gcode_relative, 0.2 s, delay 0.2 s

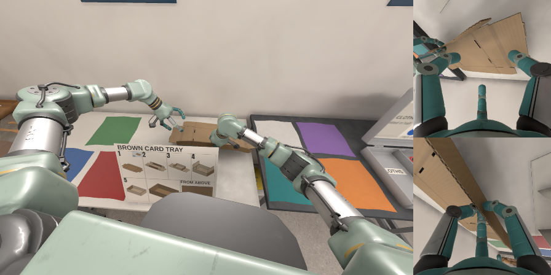R 557 63 900, 26 19 -95, -64 77 -2, 0, tips 0 -7 145, 7 5 146, -5 2 145. L 584 277 980, 13 -47 -87, -15 86 -49, 93, tips 0 60 147, 45 -26 147, -44 -26 147. Base. Head 12 50. Camera 102 19 1505, 63 13 -77, 21 -98 0

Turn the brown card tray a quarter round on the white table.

T1 G91 G1 X2.4 Y-5.8 Z15.0 A0.9 B-2.6 C-0.2 S35.7
T1 M100 (index) 1.0 -0.8 0.9
T2 G91 G1 X0.0 Y0.0 Z0.0 A0.0 B0.0 C0.0 S76.8
T2 M100 (thumb) 0.0 -0.5 0.0
T2 M100 (index) -2.9 1.8 0.0
T2 M100 (middle) 2.7 1.8 0.0
